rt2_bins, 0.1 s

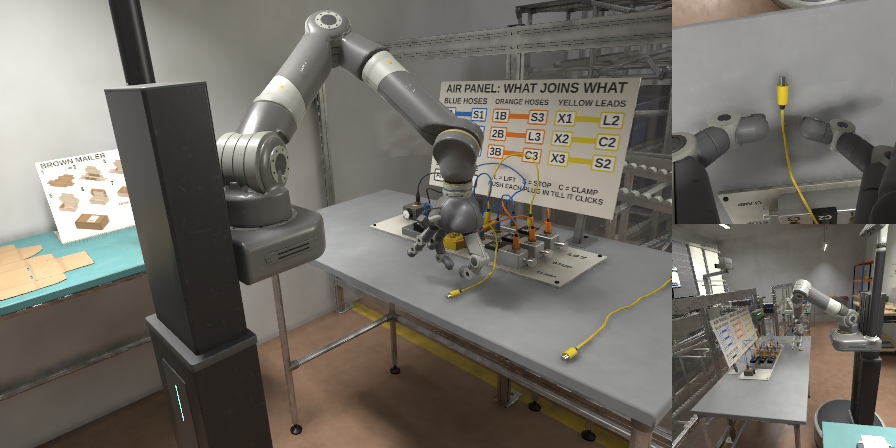R 413 -199 60, 0 2 -100, 21 98 2, 27, tips 0 -26 158, 30 122 159, 0 24 160, -30 124 157. Base. Camera -375 -801 521, 58 75 -32, 77 -63 -8

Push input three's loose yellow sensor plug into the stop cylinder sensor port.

0 128 128 124 128 128 129 209 128 127 128 128 128 128 128 129 128 128 128 128 128 128 128
